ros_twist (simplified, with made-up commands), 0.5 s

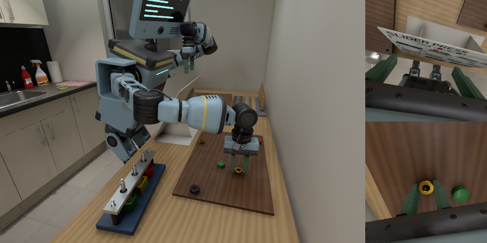R 597 -397 33, 1 0 -100, -100 -8 -1, 29. L 289 76 312, 0 0 -100, 0 -100 0, 110. Base. Camera 583 -1018 478, -28 88 -39, 96 29 -3

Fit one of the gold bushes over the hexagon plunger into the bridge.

right_twist: {linear: {x: -0.072, y: -0.057, z: 0.121}, angular: {x: 0.00, y: 0.01, z: 0.00}}
right_gripper: {position: 0.023}
left_twist: {linear: {x: 0.000, y: 0.000, z: 0.000}, angular: {x: 0.00, y: 0.00, z: 0.00}}
left_gripper: {position: 0.110}
cmd_vel: {linear: {x: 0.000, y: 0.000}, angular: {z: 0.000}}
